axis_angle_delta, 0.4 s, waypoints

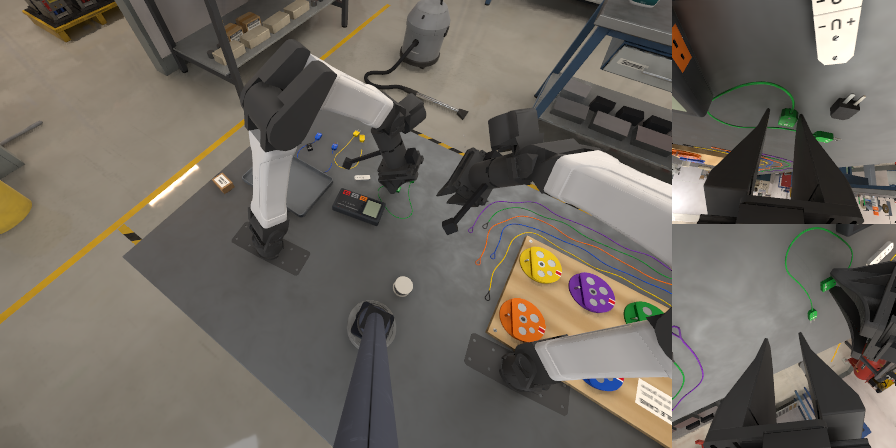R 331 -36 97, 36 37 -85, -5 92 38, 29. L 366 94 14, 2 -51 -86, 100 8 -3, 28. Camera -103 30 626, 42 22 -88, 46 -89 0

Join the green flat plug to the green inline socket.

right position: 3.0 3.0 -1.1; rotation: -0.83 -0.29 -0.48 8.7
left position: 0.6 2.1 3.8; rotation: 0.01 0.17 0.98 16.6; gripper: 1.4
